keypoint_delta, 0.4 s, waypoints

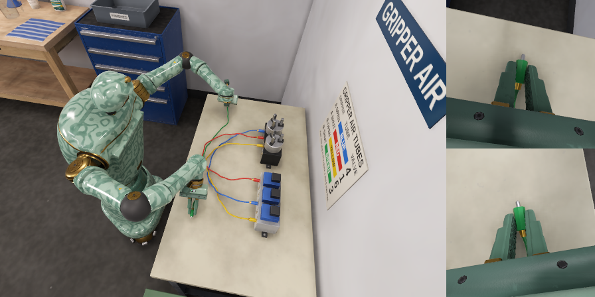R -87 969 395, -7 79 -60, -99 -1 11, 13. L 79 968 1090, 12 78 61, 98 0 -20, 13. Base. Camera 1004, 4 80 60, 100 -5 0

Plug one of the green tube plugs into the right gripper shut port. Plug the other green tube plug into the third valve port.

R554447496549501516576501496 L537450421545501466578501477 B500500500
